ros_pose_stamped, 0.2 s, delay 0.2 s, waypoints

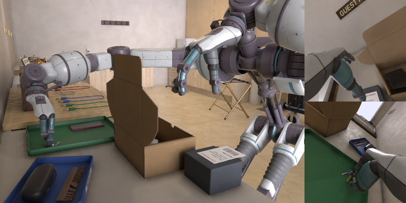R 878 -337 34, 1 2 -100, 12 99 2, 32, tips 21 22 153, 21 94 155, 9 54 92. L 613 163 270, 14 0 -99, -99 1 -14, 119, tips 22 14 152, 30 -130 154, 6 -130 154. Base. Camera 1106 616 387, -59 -78 -23, -80 60 0
right_pose: {position: {x: 0.8778, y: -0.3374, z: 0.0344}, orientation: {x: 0.062, y: 0.998, z: 0.010, w: 0.003}}
right_gripper: {position: 0.0316}
right_thumb: {thumb_x: 0.0212, thumb_y: 0.0221, thumb_z: 0.1532}
right_index: {index_x: 0.0214, index_y: 0.0940, index_z: 0.1547}
right_middle: {middle_x: 0.0088, middle_y: 0.0542, middle_z: 0.0924}
left_pose: {position: {x: 0.6135, y: 0.1631, z: 0.2700}, orientation: {x: -0.702, y: 0.709, z: -0.051, w: 0.049}}
left_gripper: {position: 0.1190}
left_thumb: {thumb_x: 0.0215, thumb_y: 0.0135, thumb_z: 0.1519}
left_index: {index_x: 0.0299, index_y: -0.1297, index_z: 0.1536}
left_middle: {middle_x: 0.0058, middle_y: -0.1302, middle_z: 0.1545}
base: {forward: 0.0000, left: 0.0000, turn_left: 0.000}

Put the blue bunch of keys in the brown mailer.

right_pose: {position: {x: 0.8778, y: -0.3370, z: 0.0243}, orientation: {x: 0.063, y: 0.998, z: 0.011, w: 0.003}}
right_gripper: {position: 0.0300}
right_thumb: {thumb_x: 0.0222, thumb_y: 0.0223, thumb_z: 0.1532}
right_index: {index_x: 0.0215, index_y: 0.0921, index_z: 0.1547}
right_middle: {middle_x: 0.0088, middle_y: 0.0542, middle_z: 0.0935}
left_pose: {position: {x: 0.6135, y: 0.1634, z: 0.2701}, orientation: {x: -0.702, y: 0.709, z: -0.053, w: 0.047}}
base: {forward: -0.0001, left: -0.0002, turn_left: 0.000}
